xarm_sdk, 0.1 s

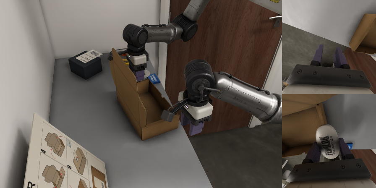R 479 -133 110, 0 0 -100, 5 -100 0, 54. L 435 249 152, 0 1 -100, 9 -100 -1, 34. Base. Camera 743 689 686, -25 -74 -62, -94 33 -1
right.set_servo_cartesian([479.3, -132.8, 109.9, 179.8, 0.1, 2.6])
right.set_gripper_position(488)
left.set_servo_cartesian([435.2, 249.3, 152.1, -179.5, -0.2, 5.0])
left.set_gripper_position(305)
base.move(0.0, 0.0, 0.0)

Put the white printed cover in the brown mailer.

right.set_servo_cartesian([486.7, -84.6, 107.9, 180.1, -0.3, 4.6])
right.set_gripper_position(401)
left.set_servo_cartesian([435.5, 249.4, 152.4, -179.6, -0.2, 5.0])
